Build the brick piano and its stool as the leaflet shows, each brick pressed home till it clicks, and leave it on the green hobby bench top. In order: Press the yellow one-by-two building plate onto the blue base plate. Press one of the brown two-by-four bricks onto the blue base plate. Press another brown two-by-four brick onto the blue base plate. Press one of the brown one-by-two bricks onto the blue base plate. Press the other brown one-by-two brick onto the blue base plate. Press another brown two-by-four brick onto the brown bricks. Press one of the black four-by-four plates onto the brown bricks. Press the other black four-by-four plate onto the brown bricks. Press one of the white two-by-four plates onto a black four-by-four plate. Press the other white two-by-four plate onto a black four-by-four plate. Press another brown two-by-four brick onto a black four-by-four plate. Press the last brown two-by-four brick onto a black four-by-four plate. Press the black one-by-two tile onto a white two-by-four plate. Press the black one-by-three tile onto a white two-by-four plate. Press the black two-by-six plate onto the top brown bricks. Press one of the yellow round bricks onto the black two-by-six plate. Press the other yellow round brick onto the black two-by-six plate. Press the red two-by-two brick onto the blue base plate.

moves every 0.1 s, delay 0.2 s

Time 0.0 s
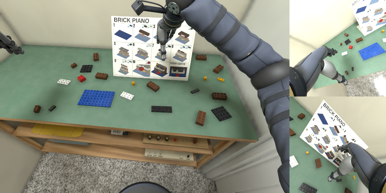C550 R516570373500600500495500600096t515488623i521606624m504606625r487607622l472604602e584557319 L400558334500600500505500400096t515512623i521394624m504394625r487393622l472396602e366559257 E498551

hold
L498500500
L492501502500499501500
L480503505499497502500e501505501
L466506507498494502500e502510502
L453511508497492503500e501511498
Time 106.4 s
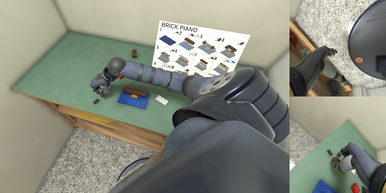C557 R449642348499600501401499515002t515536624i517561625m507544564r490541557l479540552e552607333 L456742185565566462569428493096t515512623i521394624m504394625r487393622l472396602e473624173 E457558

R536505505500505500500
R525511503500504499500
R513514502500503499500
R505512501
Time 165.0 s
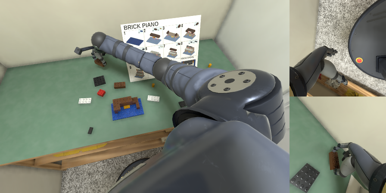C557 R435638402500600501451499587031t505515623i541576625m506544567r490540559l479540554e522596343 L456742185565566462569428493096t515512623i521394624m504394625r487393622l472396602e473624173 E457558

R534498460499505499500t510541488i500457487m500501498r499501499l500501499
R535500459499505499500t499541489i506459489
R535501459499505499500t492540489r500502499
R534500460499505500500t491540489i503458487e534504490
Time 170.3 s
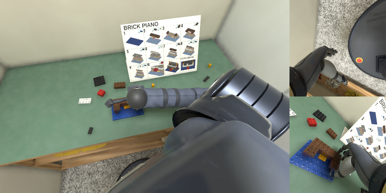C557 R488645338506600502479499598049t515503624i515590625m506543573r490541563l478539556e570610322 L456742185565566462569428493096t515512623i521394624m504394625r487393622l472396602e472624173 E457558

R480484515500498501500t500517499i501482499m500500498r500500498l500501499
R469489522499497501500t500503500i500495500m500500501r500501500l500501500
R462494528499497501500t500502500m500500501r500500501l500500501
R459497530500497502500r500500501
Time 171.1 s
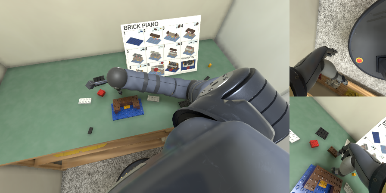C557 R466636354504600501473500596030t515516624i515577625m506544574r490540566l478539560e549610331 L456742185565566462569428493096t515512623i521394624m504394625r487393622l472396602e473624173 E457558

R457500531500497502500
R459501531500497502500
R463503528500497502500
R468506523500497502500e472489505
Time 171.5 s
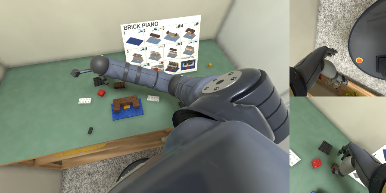C557 R447636367502600500468500595030t515516624i515578625m506544574r490540566l478539560e532608334 L456742185565566462569428493096t515512623i521394624m504394625r487393622l472396602e473624173 E457558

R477511517
R486515511501499501500
R494514505
R499510502
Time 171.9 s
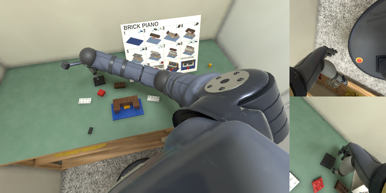C557 R433638377501600499465501594030t515516624i515578625m506544574r490540566l478539560e520603336 L456742185565566462569428493096t515512623i521394624m504394625r487393622l472396602e473624173 E457558

R501506500
hold
hold
hold
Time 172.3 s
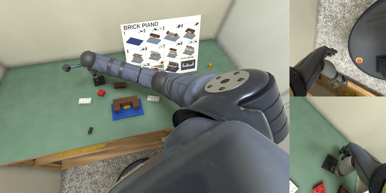C557 R432643378500600500464500593030t515516624i515578625m506544574r490540566l478539560e519604335 L456742185565566462569428493096t515512623i521394624m504394625r487393622l472396602e473624173 E457558

R500505499
R501511498
R501517499
R500518500
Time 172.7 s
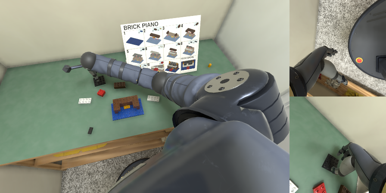C557 R432645378500600500464500593030t515516624i515578625m506544574r490540566l478539560e519604335 L456742185565566462569428493096t515512623i521394624m504394625r487393622l472396602e473624173 E457558

R500515499
R500509499
hold
hold
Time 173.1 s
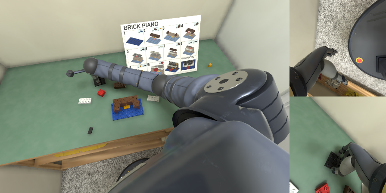C557 R432651378500600500464500593030t515516624i515578625m506544574r490540566l478539560e519606333 L456742185565566462569428493096t515512623i521394624m504394625r487393622l472396602e473624173 E457558

Rt500505500i500496500
R500501500
Rt500505500i500495500
R500501500t500504500i500495500
Rt500504500i500495500
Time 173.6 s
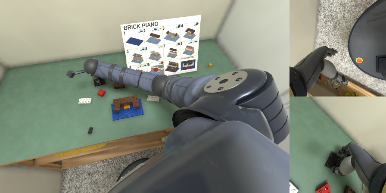C557 R432651378500600500464500593026t515518624i515576625m506544574r490540566l478539560e519606333 L456742185565566462569428493096t515512623i521394624m504394625r487393622l472396602e473624173 E457558

Rt500504500i500495500
Rt500504500i500499500
Rt501505500
Rt501505500
Rt500501500i500497500
Rt501506499i501492499m500500499r500500499l501500499
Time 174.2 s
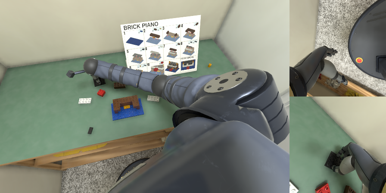C557 R432651378500600500464500593022t514522625i515574626m506544574r490540566l478539560e519606333 L456742185565566462569428493096t515512623i521394624m504394625r487393622l472396602e472624173 E457558

Rt501510498i501488498m500500497r500500497l501500497
Rt502513497i502486497
Rm500500497r500500497l501500497
Rm500500497r500500497l501500497
Rm500500497r500500497
Rm500500497r500500497l500500498
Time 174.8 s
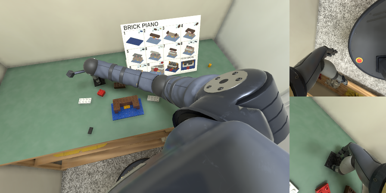C557 R432651378500600500464500593020t515523624i515572626m507544571r490540563l479539557e519606333 L456742185565566462569428493096t515512623i521394624m504394625r487393622l472396602e472624173 E457558

hold
R500501500m500500497r500501497l500500498
R500499500
R500497500m500500497l500501498
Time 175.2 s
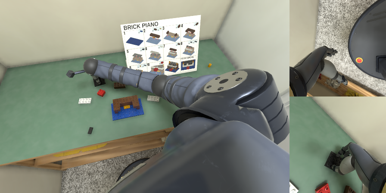C557 R432651378500600500464500593020t515523624i515572626m507544567r490540559l479539554e519606333 L456742185565566462569428493096t515512623i521394624m504394625r487393622l472396602e472624173 E457558

R500494500499499500500t500511498i501489498r499501498
R500491500500497500500t500507499i500493499m500501498l500501499
R500489500500494500500t500506499i500494499m500501500r500502500l500501500
R501484498500490500500m500500501r500501501l500501501
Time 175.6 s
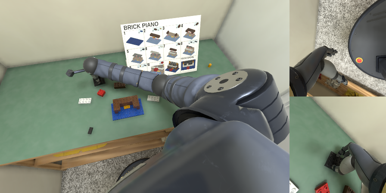C557 R432650378500600500463500593020t515523624i515572626m507544564r490541557l479540552e519606333 L456742185565566462569428493096t515512623i521394624m504394625r487393622l472396602e473624173 E457558

R503479497500488500500m500500502r500500502
R506476494500485500500m500500502l501500501
R509476489499482500500
R513480484499481500500i501493499e527493511
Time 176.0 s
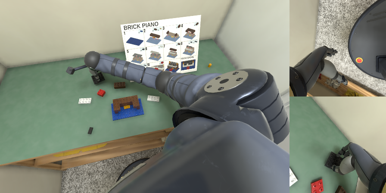C557 R432644377500600500452500588021t515523625i515572626m507544565r490542558l478541552e523604336 L456742185565566462569428493096t515512623i521394624m504394625r487393622l472396602e473624173 E457558

R517485480500482500500t500508498i501492498e530494509
R519491477500482500500t500509498i501491498m500500499r500501499l500500499
R519495476499481500500t501510498i502490498m500500498r500501498
R519497476499481500500t501512498i502488498l500501499
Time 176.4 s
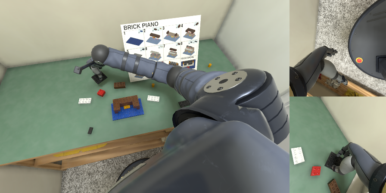C557 R439634370500600501428500569021t515522624i515572625m507544566r490542558l479541553e533602340 L456742185565566462569428493096t515512623i521394624m504394625r487393622l472396602e473624173 E457558

R520498476499482500500t501513497i502487497m500501498l500501499
R520498476499482500500
R520498476499482500500r500501499
R519497476499481500500
